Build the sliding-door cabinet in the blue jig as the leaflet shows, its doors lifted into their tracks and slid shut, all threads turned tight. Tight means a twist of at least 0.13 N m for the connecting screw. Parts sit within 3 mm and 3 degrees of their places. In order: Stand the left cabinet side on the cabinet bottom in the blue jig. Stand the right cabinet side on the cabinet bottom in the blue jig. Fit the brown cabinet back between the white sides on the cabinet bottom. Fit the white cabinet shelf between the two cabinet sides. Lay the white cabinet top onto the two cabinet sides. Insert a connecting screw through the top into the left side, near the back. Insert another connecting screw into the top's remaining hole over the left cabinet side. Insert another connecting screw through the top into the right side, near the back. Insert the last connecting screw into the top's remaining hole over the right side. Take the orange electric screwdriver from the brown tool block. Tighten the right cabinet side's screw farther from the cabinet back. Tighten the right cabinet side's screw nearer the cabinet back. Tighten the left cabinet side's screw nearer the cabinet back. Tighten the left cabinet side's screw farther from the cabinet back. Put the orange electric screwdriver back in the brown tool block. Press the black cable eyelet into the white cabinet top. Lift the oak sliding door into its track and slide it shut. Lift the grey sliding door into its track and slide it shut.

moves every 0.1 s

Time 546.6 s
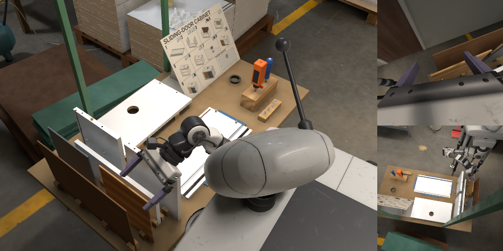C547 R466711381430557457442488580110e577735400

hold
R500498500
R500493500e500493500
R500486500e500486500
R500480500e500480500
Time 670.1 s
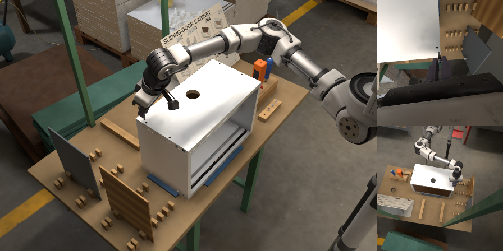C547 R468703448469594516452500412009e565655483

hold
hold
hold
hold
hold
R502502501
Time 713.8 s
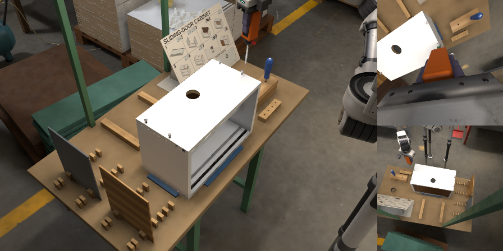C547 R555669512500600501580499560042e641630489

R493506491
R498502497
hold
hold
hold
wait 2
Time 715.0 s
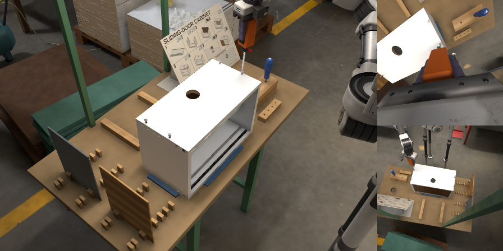C547 R553674510500600501581500558042e640635492

R500505500
R500507500
R500509500
R500510500
hold
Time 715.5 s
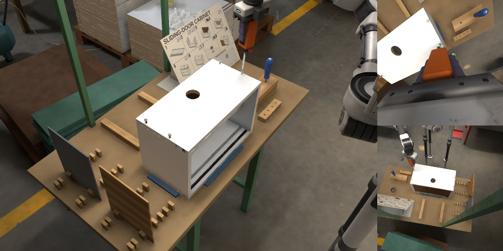C547 R554674510500600502581499558042e640635492

hold
hold
hold
hold
hold
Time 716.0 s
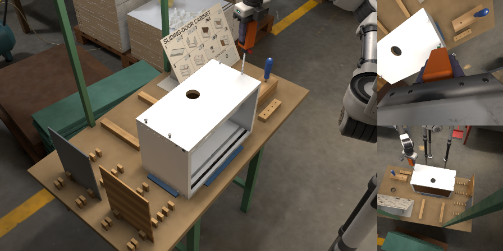C547 R553675510500600502581499558042e640635492

hold
hold
hold
R500507501
R500507501
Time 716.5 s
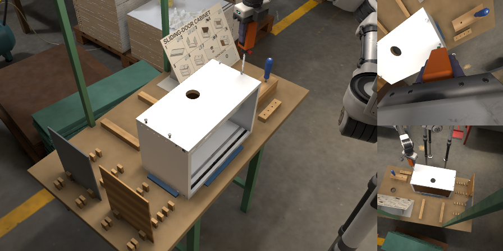C547 R553675510500600501581499558042e640636492

R499508501
hold
R500508500
R500509500
hold
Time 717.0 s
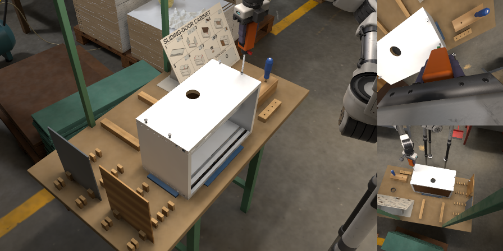C547 R553676510500600501581499558042e640636493

R499509501
R500510501
R500510501
R500510501
R499510501
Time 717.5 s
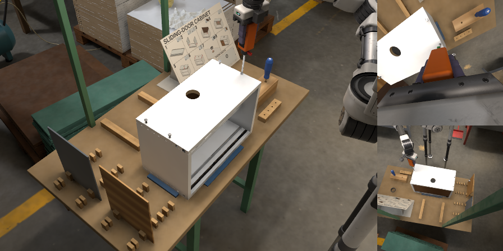C547 R553677510500600501581500558042e641637493

R499511501
hold
R500511501
R500512501
R500512501
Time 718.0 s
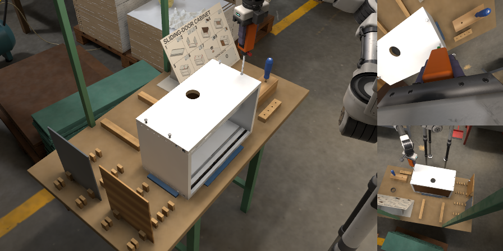C547 R553677510500600502581499559042e641637493

hold
hold
R500513501
hold
hold
hold
